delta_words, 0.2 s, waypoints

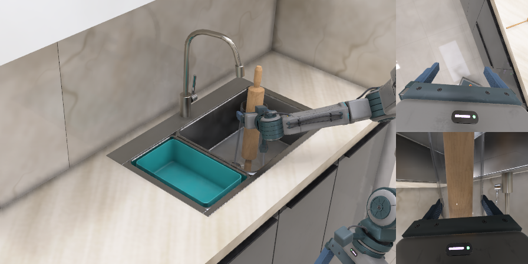R 232 1250 1902, -20 35 91, -98 0 -21, 90. L 283 942 823, -39 90 -18, -41 0 91, 110. Camera 1342, 2 57 82, 100 -3 0

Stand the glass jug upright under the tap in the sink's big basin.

R right 2 down 13 away 1 tipaway 0 close 10 L right 1 near 2 tipaway 0
